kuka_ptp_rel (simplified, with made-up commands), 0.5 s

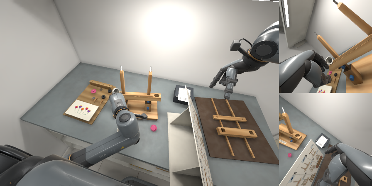R joints 101 81 -93 117 104 -70 53, 522 -191 336, -46 8 -88, 89 6 -46, 70, tips 17 -13 122, 29 103 124, 6 44 75, -13 40 67. L joints -7 30 -42 123 -53 -94 75, 450 247 172, 33 44 -83, -69 -49 -53, 19, tips 17 -29 123, 25 -64 124, 6 -65 124, -13 -40 66. Torso joints 692. Base. Head 17 49. Camera 124 23 684, 63 19 -75, 29 -96 0

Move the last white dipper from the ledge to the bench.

R: PTP_REL {A1 0.04, A2 0.13, A3 0.00, A4 0.21, A5 -0.04, A6 0.01, A7 0.10}
R: GRIP(70.1)
L: PTP_REL {A1 5.48, A2 -2.56, A3 5.34, A4 -6.88, A5 -5.32, A6 1.48, A7 12.25}
L: GRIP(19.8)
L: SET_thumb({thumb_x 0.0, thumb_y 1.9, thumb_z 0.1})
L: SET_index({index_x -0.3, index_y -1.0, index_z 0.4})
